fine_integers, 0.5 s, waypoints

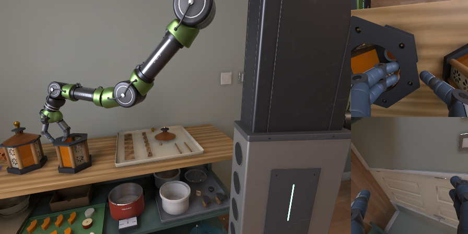R 476 -258 247, 84 -8 -54, 53 -5 84, 126, tips 0 -75 146, 12 74 147, -12 74 147. L 242 858 146, 1 -6 -100, -11 99 -6, 34, tips 0 25 145, 12 -26 146, -12 -26 147. Base. Camera -594 288 487, 96 1 -29, 0 -100 -3
47592,-25812,24702,16765,15184,8369,12610,0,-7485,14559,1152,7368,14672,-1151,7368,14672,24250,85812,14649,-1664,31285,-1009,3421,0,2543,14472,1152,-2555,14642,-1151,-2621,14678,0,0,0

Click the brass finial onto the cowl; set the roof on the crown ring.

47602,-25798,24700,16770,15184,8375,12610,0,-7483,14560,1151,7360,14675,-1152,7360,14675,24594,85501,16398,-1668,31282,-1016,4278,0,3042,14575,1151,-2966,14638,-1152,-2988,14676,5,-2,-1
